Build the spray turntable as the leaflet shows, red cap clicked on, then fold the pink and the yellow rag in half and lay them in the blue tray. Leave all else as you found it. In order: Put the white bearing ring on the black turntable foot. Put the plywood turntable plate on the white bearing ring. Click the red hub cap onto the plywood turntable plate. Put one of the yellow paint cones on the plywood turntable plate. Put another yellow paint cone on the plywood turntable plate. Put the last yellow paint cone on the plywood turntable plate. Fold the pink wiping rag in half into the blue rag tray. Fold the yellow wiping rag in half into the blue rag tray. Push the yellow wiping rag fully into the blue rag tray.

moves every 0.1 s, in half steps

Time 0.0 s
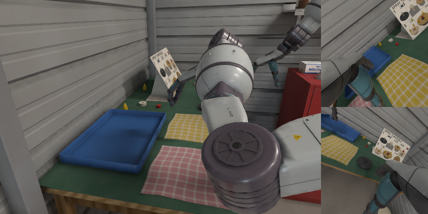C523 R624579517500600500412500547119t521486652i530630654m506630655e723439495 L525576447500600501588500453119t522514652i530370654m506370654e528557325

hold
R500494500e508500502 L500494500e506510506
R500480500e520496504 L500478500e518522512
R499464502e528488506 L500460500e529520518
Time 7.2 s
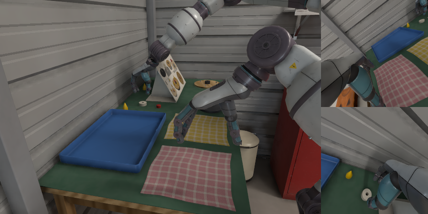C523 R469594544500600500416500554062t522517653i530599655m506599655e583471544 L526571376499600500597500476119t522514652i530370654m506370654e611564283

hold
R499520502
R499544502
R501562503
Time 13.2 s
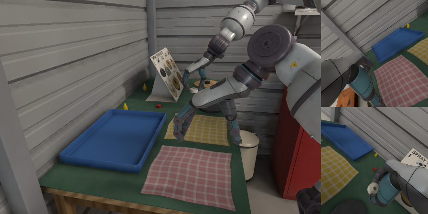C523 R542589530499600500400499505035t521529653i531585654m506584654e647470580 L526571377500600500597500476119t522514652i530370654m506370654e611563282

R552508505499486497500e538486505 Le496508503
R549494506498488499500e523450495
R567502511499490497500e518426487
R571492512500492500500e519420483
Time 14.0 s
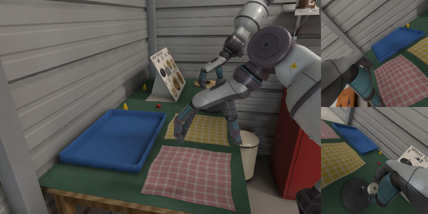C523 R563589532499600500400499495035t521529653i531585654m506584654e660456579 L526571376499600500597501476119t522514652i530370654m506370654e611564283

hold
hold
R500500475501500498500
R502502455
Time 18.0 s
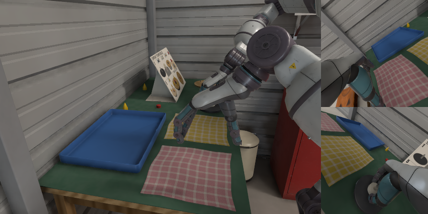C523 R563606524500600500400500495036t521529653i530585654m506584654e663485584 L526572376500600500597500476119t522514652i530370654m506370654e611564283

Rt500499500i500501500m500501500
hold
Ri500501500m500501500
Rt500499500i500501500m500501500
R500500500t500497500i500504500m500503500
Rt500493500i500508500m500508500
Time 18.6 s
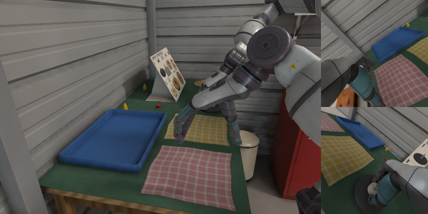C523 R563606524501600500400501495043t521525653i530589655m505587654e663485584 L526572376500600500597500476119t522514652i530370654m506370654e611564283

Rt500494500i500509500m500508500
Rt500497500i500504500
hold
hold
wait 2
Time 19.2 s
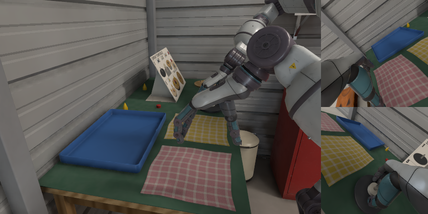C523 R563606524501600500400501495054t521521653i530595655m505594654e663485584 L526572376500600500597500476119t522514652i530370654m506370654e611564283

R500480500t500498500i500502500m500503501
R501458507
R504444534500504500500
R510448565500510500500
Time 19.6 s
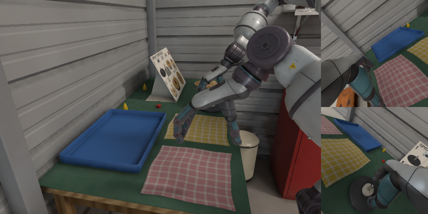C523 R564598529500600500400500497057t521519653i530597655m505597655e660471582 L526572376500600500597500476119t522514652i530370654m506370654e611564283

R514464587500516500500e512408482
R517486598500522500500e518442487
R518498605500524500500
R516498604500524500500
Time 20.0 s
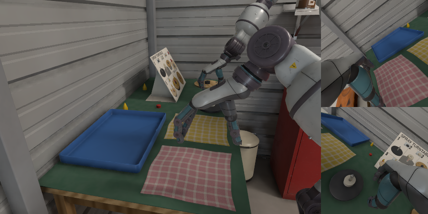C523 R567594547500600500401500511058t521519653i530597655m505597655e664456579 L526571376499600500597500476119t522514652i530370654m506370654e611564283

R515498602501524498500
R514496599501524498500
R516496600502524501500
R518496601502524501500
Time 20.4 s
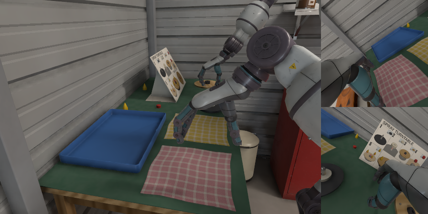C523 R571594571500600499405500530058t521519653i530597655m505597655e669452578 L526572376500600500597500476119t522514652i530370654m506370654e611564283

R516498600501524498500
R515498602501524498500e500486496
R515498602503524499500e497490496
R514496599502524501500e499492497
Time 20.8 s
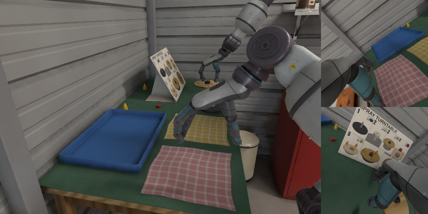C523 R575593593500600499412501547058t521519653i530597655m505597655e670450577 L526572376500600500597500476119t522514652i530370654m506370654e611564283

R516496600502524501500e496494498
R516496600502522501500
R515496602502520501500
R516498600503516499500
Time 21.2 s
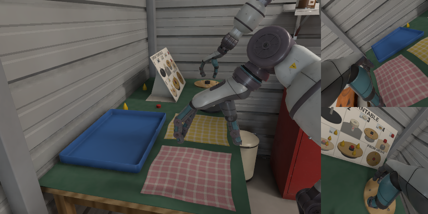C523 R578592612500600499419500559058t521519653i530597655m505597655e668449577 L526572376500600500597500476119t522514652i530370654m506370654e611564283

R514496595
R513496585
R509498567500502500500
R506500547
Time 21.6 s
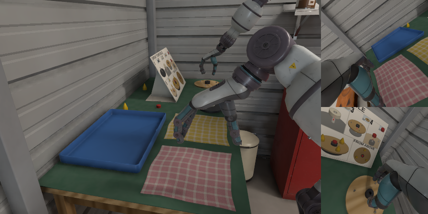C523 R581592632500600499422501562058t521519653i530597655m505597655e663450577 L526572376500600500597500476119t522514652i530370654m506370654e611564283

R503498524
R501498507
hold
hold
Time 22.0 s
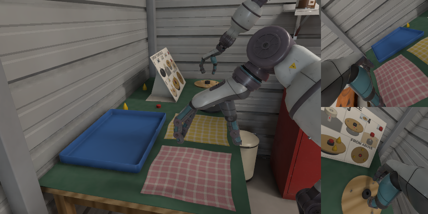C523 R581592633500600500422500562058t521519653i530597655m505597655e662450577 L526572376500600500597500476119t522514652i530370654m506370654e611564283

R500524500
R499550502
R499568502
R498568504
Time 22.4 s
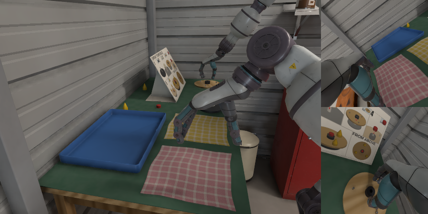C523 R581600634500600499422501562058t521519653i530597655m505597655e663458580 L526572376500600500597500476119t522514652i530370654m506370654e611564283

R499552502502498501500
R500530500
R498510499
R501504498
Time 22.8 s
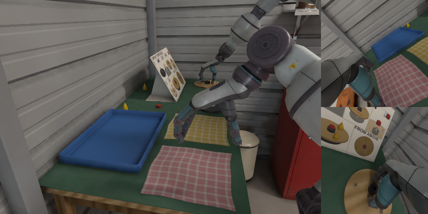C523 R581608634500600500421500562058t521519653i530597655m505597655e665466582 L526571377500600500597500476119t522514652i530370654m506370654e611564283

hold
hold
Rt500503500i500498500m500497500
Rt500506500i500495500m500494500
Rt500509500i500492500m500491500
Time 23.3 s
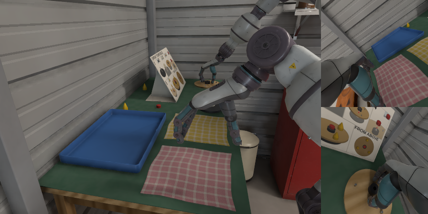C523 R581608634500600500421500562055t521520653i530596655m505595655e665467582 L526572376500600500597500476119t522514652i530370654m506370654e611564283

Rt500511500i500490500m500490500
Rt500511500i500489500m500489500
Rt500510500i500490500m500494500
Rt500498500i500495500m500494500
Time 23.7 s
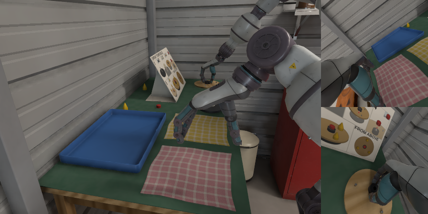C523 R581608634500600500421500562031t521532654i530584655m505582655e665467582 L526572376500600500597500476119t522514652i530370654m506370654e611564283

Rt501509497i499494498m500497498
Rt502520494i499489496m501494497
Rt503526492i499486495m501494496
Rt503526492i500485495m501493497
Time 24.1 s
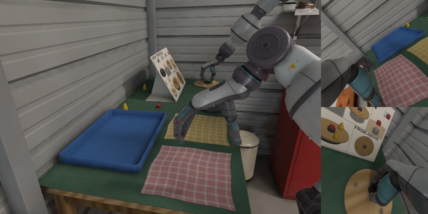C523 R581609634500600500421500562028t521533653i530582654m506581654e665467582 L526572376500600500597500476119t522514652i530370654m506370654e611564283

Rt503526492i500483495m500492497
hold
hold
R500476500
R500452500
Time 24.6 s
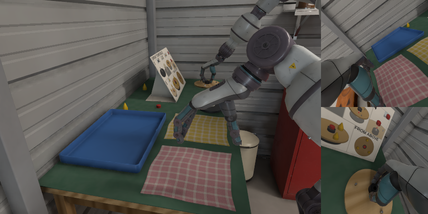C523 R581607634500600500421500562028t521534653i531582654m505581654e665465581 L526572377500600500597500476119t522514652i530370654m506370654e611564283

R498422499500498500500
R499406490500494500500
R494408465500488500500
R492430436498482499500
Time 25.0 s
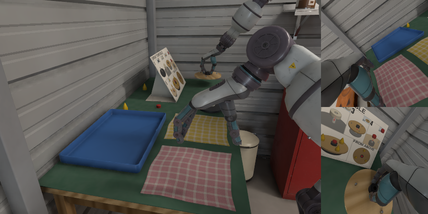C523 R580589631499600501419499558028t521534653i531582654m505581654e665449577 L526572376500600500597500476119t522514652i530370654m506370654e611564283

R490462415498478499500
R487484404498478499500
R485498398498478499500
R482498399500478500500e507490495
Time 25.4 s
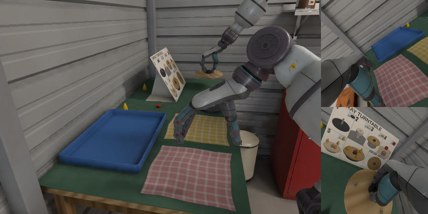C523 R577584611500600501410500544028t521534653i531582654m505581654e670443575 L526572376500600500597500476119t522514652i530370654m506370654e611564283

R483498397498478499500e502492496
R484498396498478499500e501494498
R484498396498478499500e498498499
R486500397498478499500e494498499
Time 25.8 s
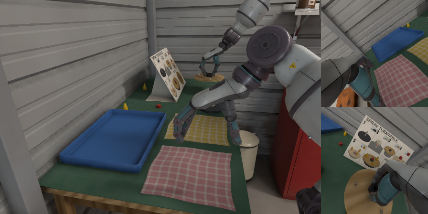C523 R574584589500600501404500529028t521534653i531582654m505581654e671442574 L526572376500600500597500476119t522514652i530370654m506370654e611564283

R483498397497478501500e494498499
R482496399499478502500e487500500
R485500398498478499500e482502499
R483498397498478499500e479502500
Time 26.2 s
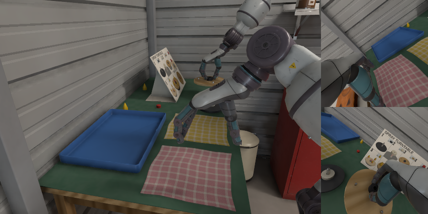C523 R570584570500600501401500515028t521534653i531582654m505581654e668442574 L526572377500600500597500476119t522514652i530370654m506370654e611564283

R484500396498478499500e470504500
R483496397499478502500e472504501
R485500398499482502500e470512502
R484502400498488499500e468520505
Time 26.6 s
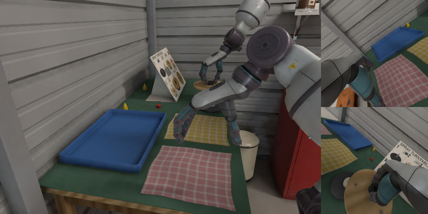C523 R566584545500600501400500498028t521534653i531582654m505581654e662443574 L526572376500600500597500476119t522514652i530370654m506370654e611564283

R486508405498494499500e467532510
R487512415e471542511
R491518433e477546513
R493512455e485538510
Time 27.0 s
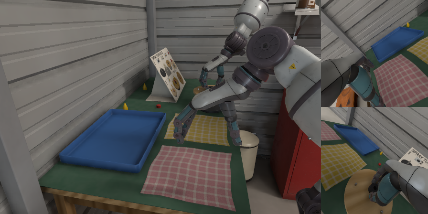C523 R564586528501600500400501496028t521534653i531582654m505581654e655451577 L526572376500600500597500476119t522514652i530370654m506370654e611564283

R496504477e496520507
Re501508503
hold
hold
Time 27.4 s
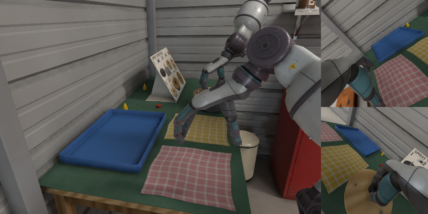C523 R563588524500600500400500496028t521534653i531582654m505581654e654454578 L526572377500600500597500476119t522514652i530370654m506370654e611564283

hold
hold
R501502498
R501506498
R501510498
